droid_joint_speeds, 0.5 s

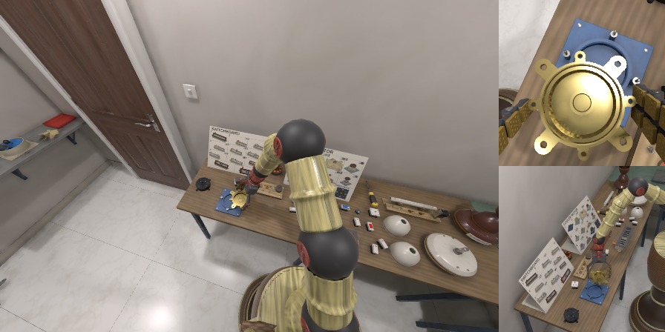R joints -18 36 12 106 48 32 54, 526 281 90, -8 39 -92, 98 21 0, 124. Torso joints 271. Base. Camera 56 200 958, 64 4 -77, 7 -100 0

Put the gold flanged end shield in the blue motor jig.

[-0.15, 0.28, -0.10, -0.38, -0.36, 0.31, -0.07, 0.13, 0.000, 0.000, 0.000, 0.000]
